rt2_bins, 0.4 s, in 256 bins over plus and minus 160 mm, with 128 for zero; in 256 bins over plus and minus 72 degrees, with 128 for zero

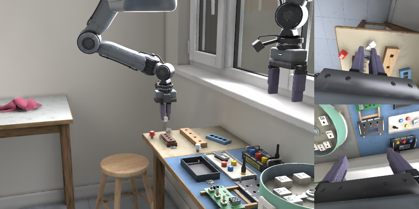R 293 -418 325, 0 0 -100, 0 100 0, 94. L 176 251 83, 1 0 -100, 99 -11 0, 17. Base. Camera -331 -1217 534, 29 92 -25, 95 -30 0

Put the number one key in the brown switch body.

0 128 128 128 128 128 128 0 124 106 128 128 128 56 236 128 128 128
